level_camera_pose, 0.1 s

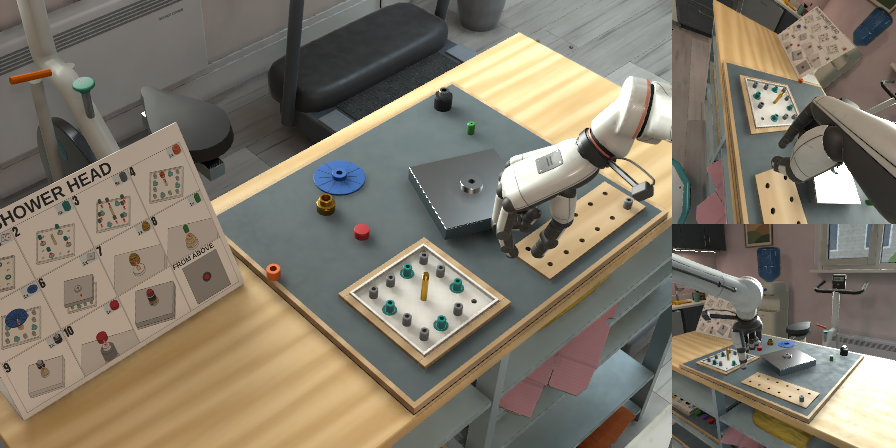R 302 1069 1058, 0 100 0, -100 0 -1, 7, tips 21 46 177, 22 87 178, 9 62 105, -14 57 94, -30 56 84. Base. Camera 2008, 0 69 72, 100 0 0
R576767515500600500400500499007t500500500i500500500m500500500r500500500l500500500 B500500500

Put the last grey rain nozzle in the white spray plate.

R586768522501600500400501500007t500499500i500499500r500500499
